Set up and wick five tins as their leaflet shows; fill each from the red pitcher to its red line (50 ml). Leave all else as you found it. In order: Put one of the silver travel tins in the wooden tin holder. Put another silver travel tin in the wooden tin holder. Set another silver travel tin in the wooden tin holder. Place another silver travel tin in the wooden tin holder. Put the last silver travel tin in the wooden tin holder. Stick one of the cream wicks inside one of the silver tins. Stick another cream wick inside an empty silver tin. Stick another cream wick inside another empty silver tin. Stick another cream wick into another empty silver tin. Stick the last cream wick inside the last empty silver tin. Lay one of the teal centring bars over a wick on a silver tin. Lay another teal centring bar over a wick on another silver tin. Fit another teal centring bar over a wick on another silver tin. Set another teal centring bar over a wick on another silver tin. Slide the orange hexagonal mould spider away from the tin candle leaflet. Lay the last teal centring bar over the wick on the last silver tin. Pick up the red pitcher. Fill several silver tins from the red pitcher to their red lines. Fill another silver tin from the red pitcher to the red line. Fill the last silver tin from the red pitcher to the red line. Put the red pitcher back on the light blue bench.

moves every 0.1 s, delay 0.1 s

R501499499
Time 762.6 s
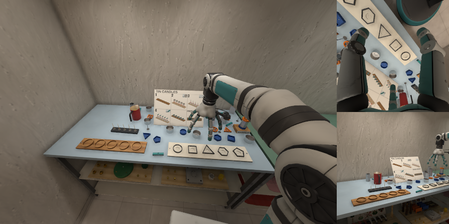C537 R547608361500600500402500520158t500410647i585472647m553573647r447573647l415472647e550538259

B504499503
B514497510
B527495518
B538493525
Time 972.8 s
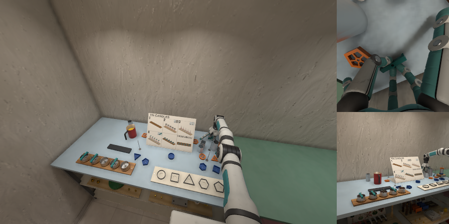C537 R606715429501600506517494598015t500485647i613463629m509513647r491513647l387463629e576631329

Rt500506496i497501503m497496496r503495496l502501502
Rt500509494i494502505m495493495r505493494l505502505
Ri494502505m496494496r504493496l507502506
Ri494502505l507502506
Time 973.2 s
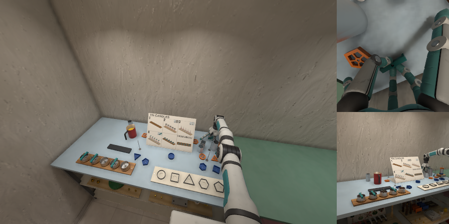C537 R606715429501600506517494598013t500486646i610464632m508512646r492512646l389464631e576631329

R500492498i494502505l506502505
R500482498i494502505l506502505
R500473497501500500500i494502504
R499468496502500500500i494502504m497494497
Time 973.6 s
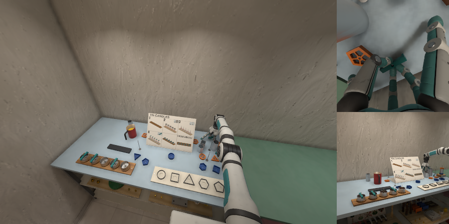C537 R606713429501600506517494598012t500486646i604466637m508512646r492512646l396466637e576627329

R498466495503500499500
R495464491504500499500i495502503l501500501
R490461484504500499500
R485460477
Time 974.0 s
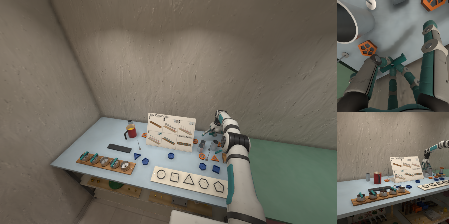C537 R605698427502599511517489598012t500486646i597468642m508512646r492512646l399467639e575604327

R478465468i497501502r503493496
R473471463
R467478461
R462485462498502501500
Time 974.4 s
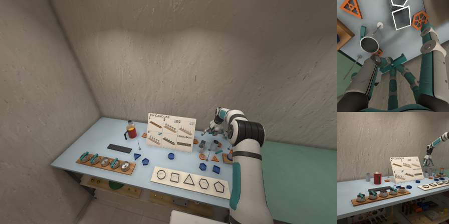C537 R596683415503599513517487598012t500486646i593470644m508512646r492511646l401468641e570578317

R458490466498507502500i501500499m498494497
R454492471498512502500
R452494473498513502500
R451496475498513502500i498501501r502493496
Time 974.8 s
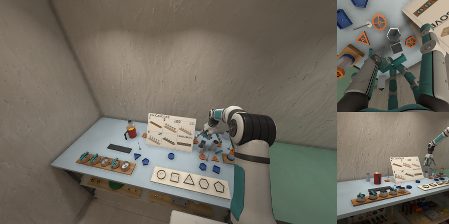C537 R577678401503599511527488596012t500486646i593470644m508512646r492511646l401468641e561563307

R450497477498514501500
R449497479498514501500
R449498481499513501500
R449499481499513501500
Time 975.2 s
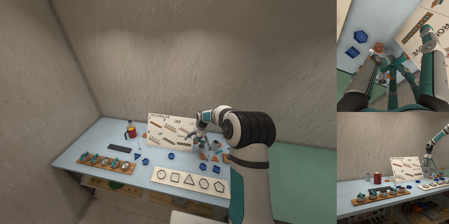C537 R555676391504600508546491588012t500486646i591471645m508512646r492511646l401468641e552557301

R449500482499514502500
R449500482499514502500
R448500483500514501500
R448500483500513501500
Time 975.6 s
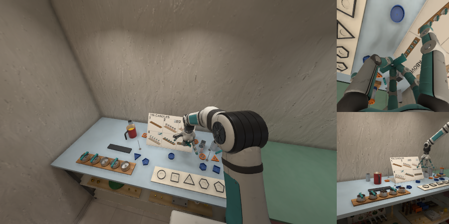C537 R532677384504600506564493577012t500486646i591471645m508512646r492511646l401468641e543554297

R448500482499513501500
R449500482499514501500
R449500483500514501500
R448500483500513501500
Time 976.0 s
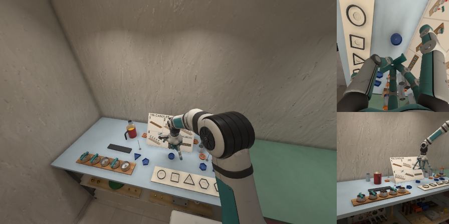C537 R512677377505600505577493564012t500486646i591471645m508512646r492511646l401468641e533554295

R448500483500513501500
R448500483500514501500
R449500482500514501500
R449500482500514501500
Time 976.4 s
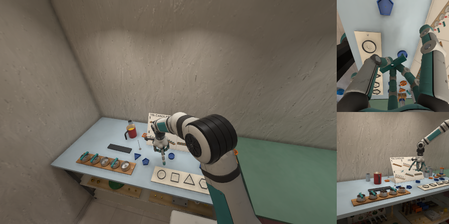C537 R486678369505600504589494544012t500486646i591471645m508512646r492511646l401468641e524556294

R448500483500513501500
R448500483501513502500
R449500482501514502500t500509495i499500500m498494497r501493497
R449500482500514502500
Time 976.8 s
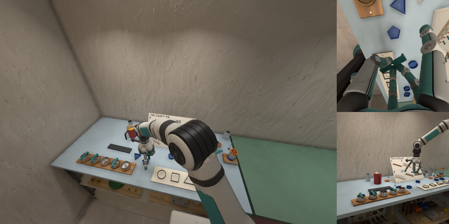C537 R462678362505600504597494525012t500486646i591471645m508512646r492511646l401468641e514560292

R448500483500513502500
R448502484500513502500
R449505486500514502500
R451511491500513501500
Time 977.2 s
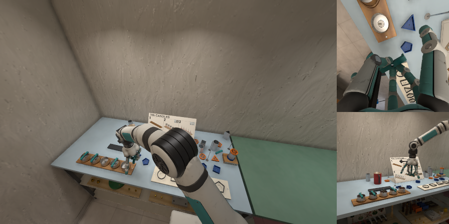C537 R439679355504600503600496504012t500486646i590471645m508512646r492511646l401468641e503568292

R459520500499512500500
R470526509498511499500
R484525513498509499500
R493521512499506499500
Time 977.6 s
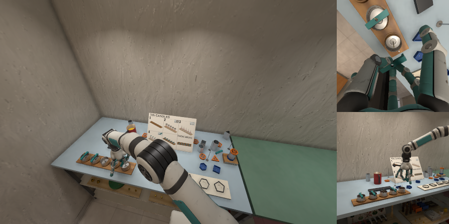C537 R421687355505600500599495485012t500486646i590471645m508512646r492511646l401468641e491584295

R498513508500503500500
R500506504
R501501501
hold
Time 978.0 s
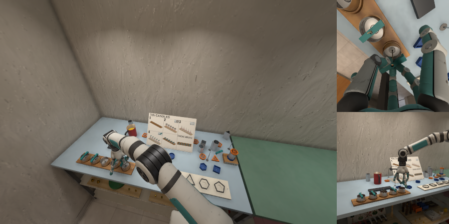C537 R419694359506600499598494480012t500486646i590471645m508512646r492511646l401468641e488594299

hold
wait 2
R501501499501499500500
R501503499502498500500
R501505498501498501500
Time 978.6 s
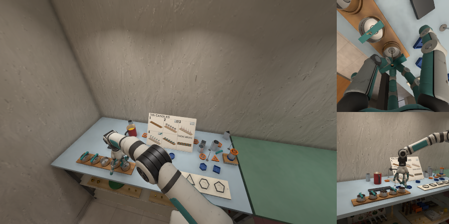C537 R419695360506600500598494480012t500486646i590471645m508512646r492511646l401468641e488594299

R501505499
R501506499
R501507499
R501508499
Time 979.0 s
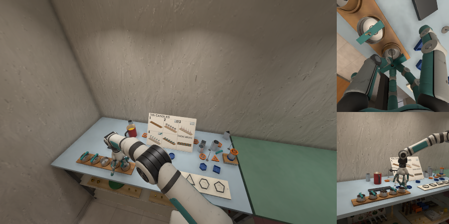C537 R419698360505600500598495482012t500486646i590471645m508512646r492511646l401468641e488595299

R501508499
R501508498
R501507498i499500500m499494498
R501505499
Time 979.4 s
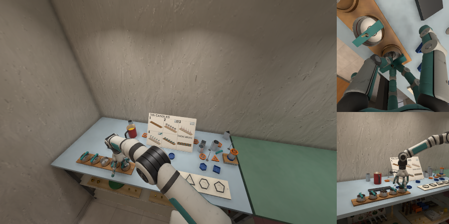C537 R419702360505600500598495482012t500486646i590471645m508512646r492511646l401468641e487597299

R501503499
hold
R501501499
R501500499
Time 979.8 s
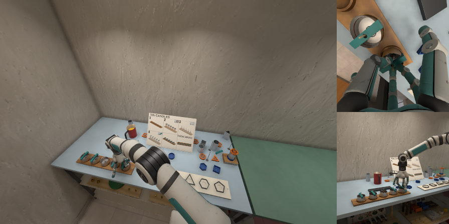C537 R419704360505600500598495482012t500486646i589471645m508512647r492511646l401468641e487598300

hold
hold
hold
Rt500507496m499495497r501495498
Rt500502498m500498499r500498499l499500500
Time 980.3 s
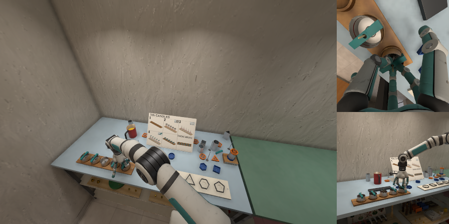C537 R419704360505600500598495482012t500486646i589471645m508512647r492511646l401468641e487598300

Rt500499500m500501500r500501500
Rm501501500
Rm501501500r499501500
Rt500499500m501501500l501500501
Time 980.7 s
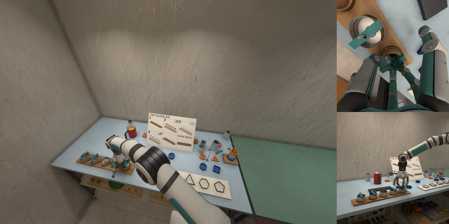C537 R419704360505600500598495482015t500484646i589471645m509513647r492512646l401468641e487598300

Rt500497500i502500499m502502500r497502500l500500501
Rm502502500r498502500l499500500
Ri507498497l496499497
Ri511496494l494498495
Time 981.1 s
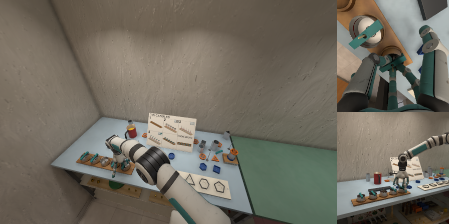C537 R419704360505600500598495482020t500482646i590471644m510514646r490514646l401468641e487598300

Ri513496492l492497494
Ri513496491r500501500l491497493
Ri511496492l492497493
Ri508497494
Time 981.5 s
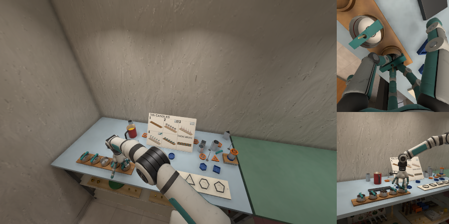C537 R419704360505600500598495482022t500481646i603467637m511515646r489515646l393465634e487598300

Ri505498496l497499497
R501497498t500498500m501502500r499501500l496499497
R501488498
R504478499i501500499m501501500r499501500
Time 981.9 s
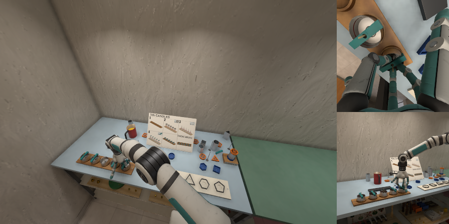C537 R419704360505600500598495482023t500481646i612464630m511515646r489516646l389464631e487598300

R516472500500497499500l499500499
R531470501499493499500
R543476502498489500500i502499498
R551484503497485500500
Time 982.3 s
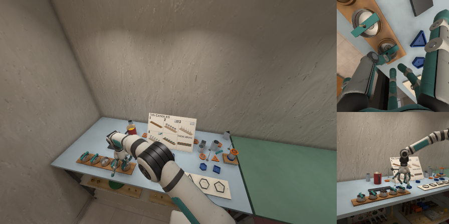C537 R426693360506600500599494487025t500479646i611464631m512517646r488516646l387463629e492587298

R554490503497483499500
R554492503497483498500i501500499
R554493502497483498500
R554493502497482498500
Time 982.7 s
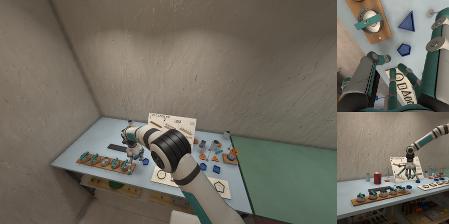C537 R445689362506600498599494508025t500479646i613463629m512517646r488516646l387464629e503573298

R554492503498482498500
R554492503498483497500i502499498
R554493503498483497500
R554493503498483497500
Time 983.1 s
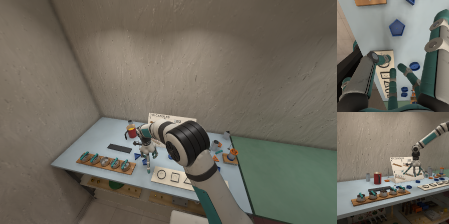C537 R472686363510599496592492538025t500479646i611464631m512517646r488516646l387464629e514564297

R554492502498483497500
R554492502498483497500
R553493503498483497500
R554493503498483497500
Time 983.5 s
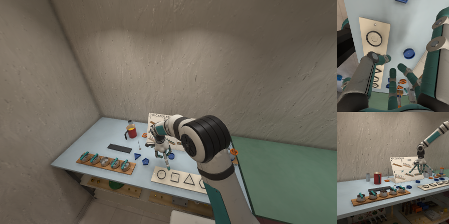C537 R495683365515599496579491561025t500479646i613463629m512517646r488516646l387464629e524558296

R554493502499483497500
R554492502499482497500
R553492502499482496500
R553493503500483496500
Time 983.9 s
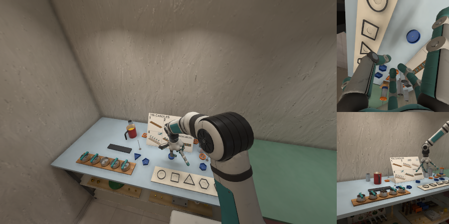C537 R516680366518598498562490578025t500479646i613463629m512517646r488516646l387464629e534553293

R554493504500483497500
R554493504500483497500
R554494506500483496500
R553494509500483496500
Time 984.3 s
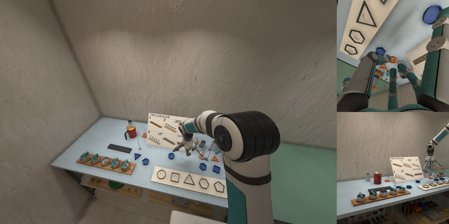C537 R542677368523597504536488593025t500479646i613463629m512517646r488516646l387464629e542549290

R552495512500486497500
R551496516501489497500
R549497521501494498500
R546498526
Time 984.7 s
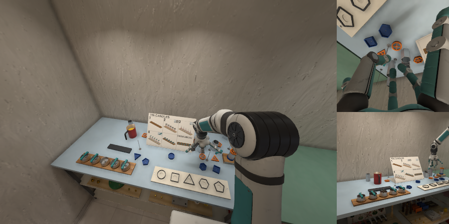C537 R565676374526596509514487598025t500479646i613463629m512517646r488516646l387464629e550549290

R542500532
R537502537
R529503543
R523505547
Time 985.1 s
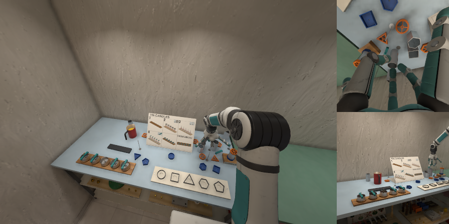C537 R584676388526596510513487598025t500479646i613463629m512516646r488516646l387464629e557556300

R518508549
R515511549
R513518545
R512527540
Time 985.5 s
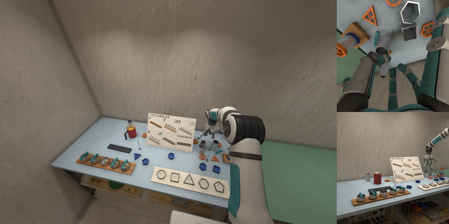C537 R591679407526596509513487598025t500479646i613463629m512516646r488516646l387464629e562572315

R508536530
R504540519
R501535509
R500527503
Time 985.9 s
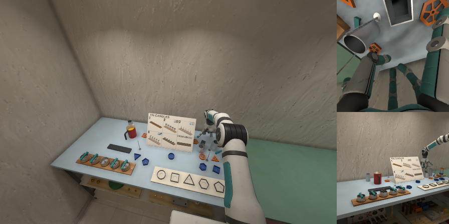C537 R596695423526596509513487598025t500479646i613463629m512517646r488516646l387464629e564592326

R500517500
R500510499
hold
hold
